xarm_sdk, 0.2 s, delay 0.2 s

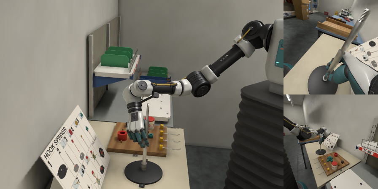R 497 -317 129, -25 25 -94, 73 68 -1, 11, tips 15 31 124, 24 55 126, 6 60 126, -10 40 66, -21 39 59. Base. Camera 1223 509 764, -60 -72 -35, -78 62 6
arm.set_servo_cartesian([496.7, -316.9, 128.9, -179.3, -20.6, 132.7])
arm.set_gripper_position(100)
arm.move_thumb(15.1, 31.2, 124.5)
arm.move_index(24.4, 55.0, 126.0)
arm.move_middle(6.1, 60.1, 126.2)
arm.move_ring(-9.6, 40.3, 65.8)
arm.move_little(-21.5, 39.0, 59.3)
base.move(0.0, 0.0, 0.0)

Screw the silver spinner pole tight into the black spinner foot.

arm.set_servo_cartesian([494.7, -317.3, 128.9, -179.8, -20.7, 93.8])
arm.set_gripper_position(0)
arm.move_thumb(17.3, 55.2, 116.3)
arm.move_index(21.3, 45.7, 120.9)
arm.move_middle(5.3, 45.4, 119.8)
arm.move_ring(-9.5, 40.3, 61.7)
arm.move_little(-20.5, 40.4, 55.7)
base.move(0.1, 0.0, 0.0)
